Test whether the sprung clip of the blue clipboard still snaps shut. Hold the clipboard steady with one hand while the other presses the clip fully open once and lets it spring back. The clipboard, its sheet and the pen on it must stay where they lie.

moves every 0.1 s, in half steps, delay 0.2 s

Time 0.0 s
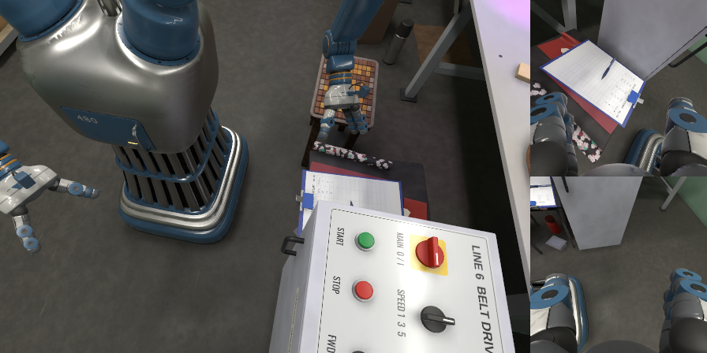C563 R399645297559566454450485415115t500428616i515570617m485570617e324545331 L556661366511560421417462459115t500572616i515429617m485429617e546554386

hold
R500504500 L500504500
R500518500e500518500 L500518500e500520500
R500536500e500536500 L500536500e500536500
R500546500e500546500 L500546500e500546500
R500548500e499548498 L500548500e500548500
R500546500e499546498 L500546500e501546502
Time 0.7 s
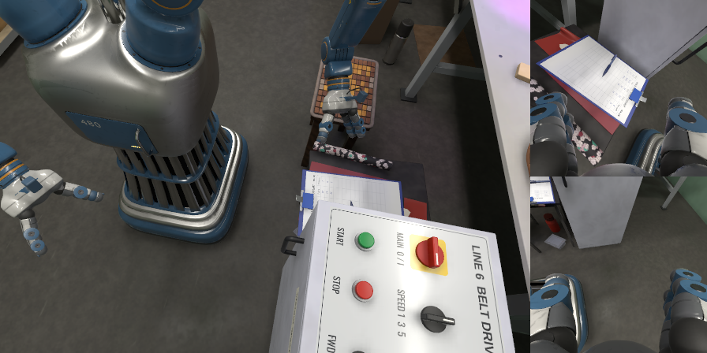C563 R399651297559566454450485415115t500428616i515570617m485570617e324550331 L556667366511560421417462460115t500572616i515429617m485429617e546559386

R500536500e500536500 L500536500e500536500
R500520500e501520504 L501520502e499522498
hold
L500498500
hold
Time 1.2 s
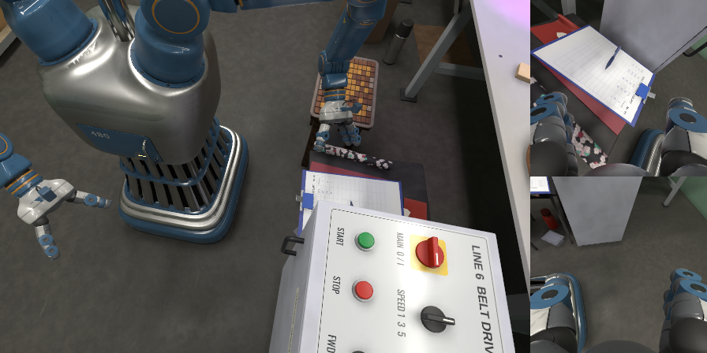C563 R399660297559566454450485415115t500428616i515570617m485570617e324561331 L556676366511560421417462459115t500572616i515429617m485429617e546570386

hold
hold
R528504507500498500500t500504500i500495500m500495500 L507504492504496499500t500495500i500506500m500506500
R558510514500494503500t500511500i500489500m500489500 L515506484510494500500t500489500i500511500m500511500
R578512517500494503500t500511500i500489500m500489500 L522506476514492499500t500488500i500512500m500512500
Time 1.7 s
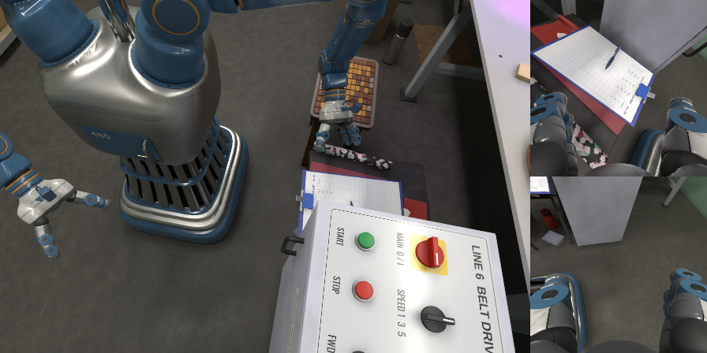C563 R400660297559566453450485415115t500428616i515570617m485570617e324560331 L556676366511561421417462459115t500572616i515430617m485430617e545569386

R590512520500494503500t500510499i500490499m500490499 L527506472514492499500t500489499i500510499m500510499
R600514522500492503500t500510499i500490499m500490499 L528506471514492499500t500490499i500511499m500511499
R605514523500492503500t500511500i500489500m500489500 L532506469514490499500t500489500i500511500m500511500
R606510525500492503500t500511500i500488500m500488500 L532504466516490498500t500488500i500512500m500512500
R606510525500494503500t500512500i500488500m500488500 L530504467517490500500t500488500i500512500m500512500
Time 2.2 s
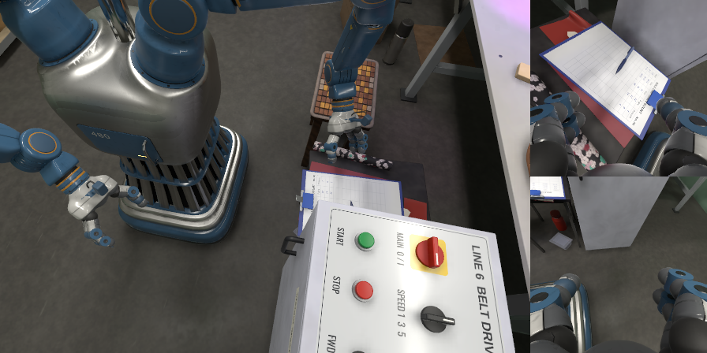C563 R424664302561567457456484412088t500444616i515554617m485554617e344564318 L563678359517570431421468448087t500556616i515446617m485446617e545566379

R607510522500494503500t500511500i500488500m500488500 L532502469516490501500t500488500i500511500m500511500
R607510522498492501500t500502500i500498500m500498500 L532502469514492499500t500494500i500505500m500505500
R606510525500492503500t500511498i500491499m500491499 L530504467514492499500t500499500
R606510525500492503500t500504500i500496500m500496500 L530504467516490498500t500498500i500502500m500502500
R605510523500492503500t500508499i500493499m500493499 L530504467516490498500t500489497i500509498m500509498
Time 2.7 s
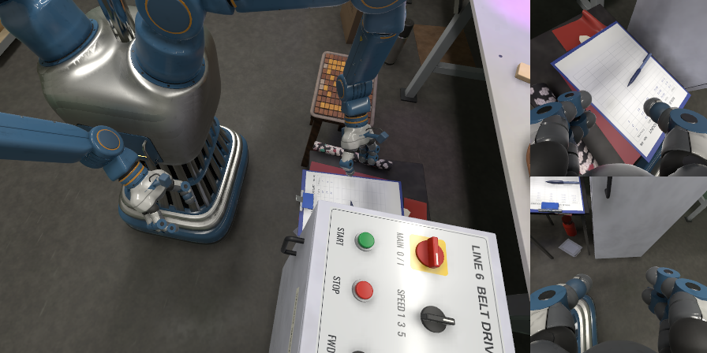C563 R454667309562568462463482409063t500456616i515541618m485541618e374569310 L572679350523579444425477437059t500541616i515459617m485459617e544561369

R605512523500494503500t500515496i500487497m500487497 L530506467514492499500t500498500i500502500m500502500
R605514523500494503500t500499500i500501500m500501500 L532508469514492499500t500494499i500505499m500505499
R605514523498492501500 L530508470516490498500t500503501i500499501m500499501
R604516524498492501500i500506501m500506501 L530510470516490498500
R604518524500492503500 L529512468514490499500
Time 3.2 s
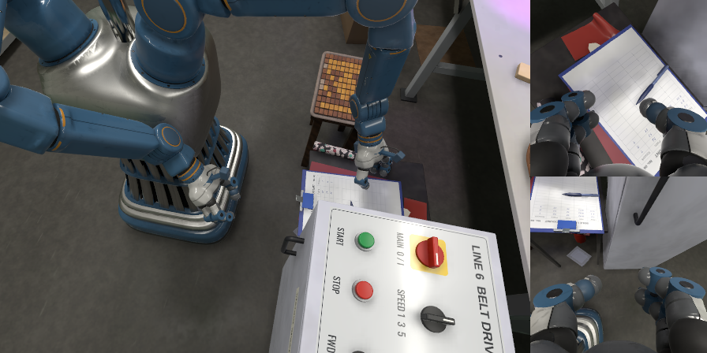C563 R484671315563570465470481407044t500467615i515533616m485533616e402572314 L581681341529586458431488428049t500536615i515464617m485464617e543560359

R605522523500492503500 L530516470516492501500i500499500m500499500
R601526521500492503500 L528516471514492499500
R590530520500492503500 L524518475516490498500
R579530518498494501500 L519520478516490498500
R561528514498494501500 L515518484513492500500
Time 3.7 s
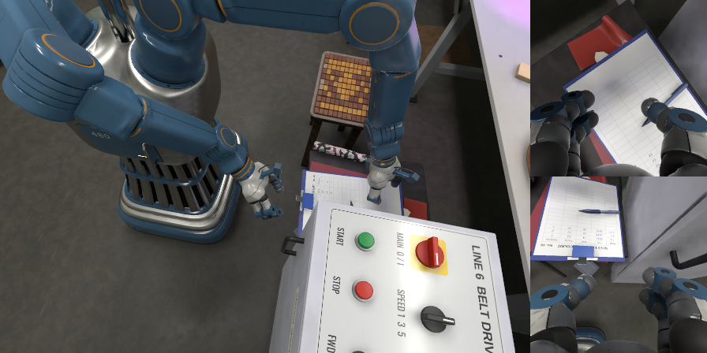C563 R513677321563571470478480405054t500461616i515537617m485537617e427579327 L588685332532591474438499422053t500539616i515463617m485463617e541564351

R542524509498494501500 L512516489510494500500
R522512503 L506508495
hold
hold
hold
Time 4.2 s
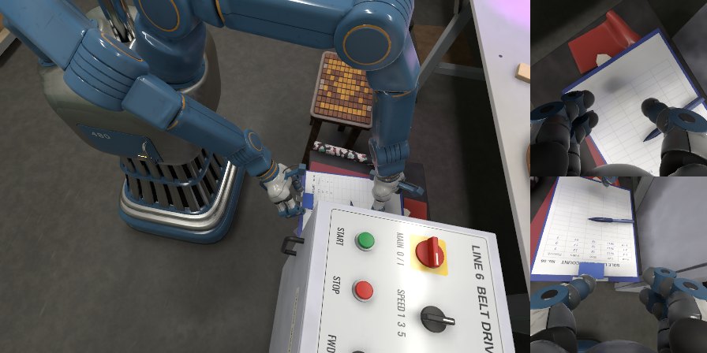C563 R526683324564572472482478404054t500461616i515537617m485537617e439587338 L592689329534593484442507419054t500539616i515463617m485463617e540569346

R500514500 L502520499
R501526502 L502542499
R501530502 L503548500
R498530501 L503538500502500499500
R498526501 L501528502
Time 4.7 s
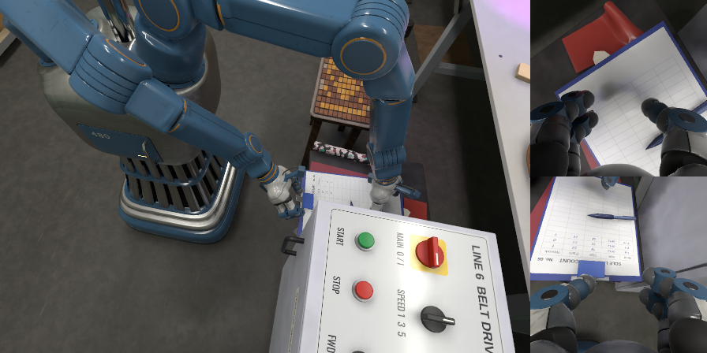C563 R526687324564572472482479404054t500461616i515537617m485537617e439590339 L592695329534593484442507419054t500539616i515463617m485463617e540574346

R500522500 L499522498
R500518500 L500514500
R500516500 L501512502
R500518500 L501512502
R500516500
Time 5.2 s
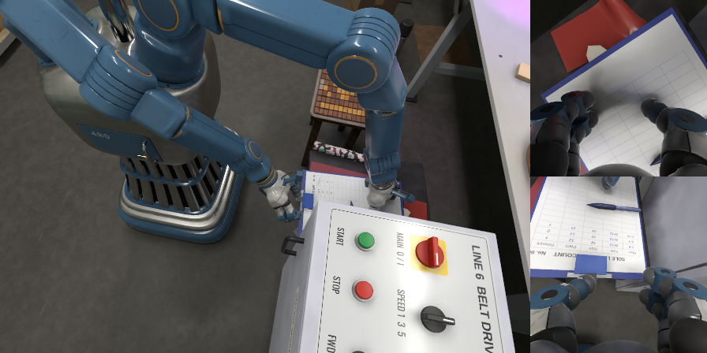C563 R525693324564571472482478404054t500461616i515537617m485537617e439597341 L592700329534593484442507419053t500538616i515463617m485463617e540581345

R500516500
R498520501 Lt500501501
R498522501e512512519
R497522500t500499501e520504527 Lm500499501
R499520498t500498501e516504525 Lt500502501
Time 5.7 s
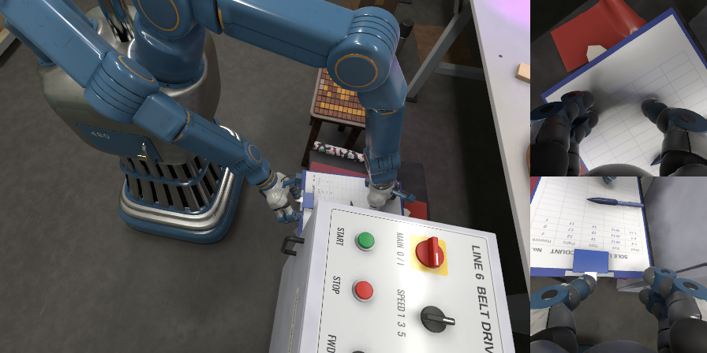C563 R526697324565571472482479404053t500462615i515537617m485537617e439601342 L592700329534593484442507419053t500538616i515463617m485463617e541581346

R499518498e512506519
Rt500497502
hold
hold
R500488500t500496502
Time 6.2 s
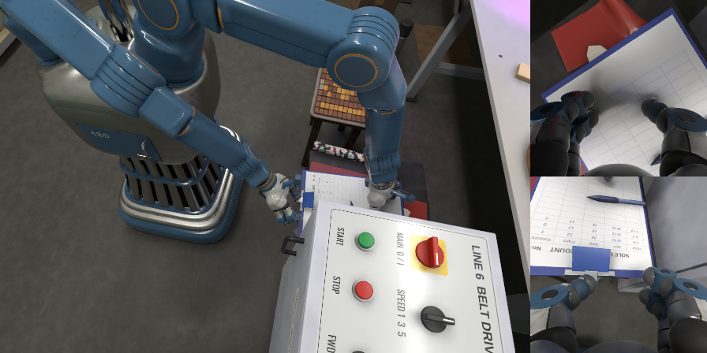C563 R525698324565571473482480404052t500462615i515537617m485537617e441600345 L592700329534593484442507419053t500538616i515463617m485463617e541581346

R500460500 Lt500502500m500498500
R498454501
R502454499t500500499
R502474499t500502499 Lt500503501
hold
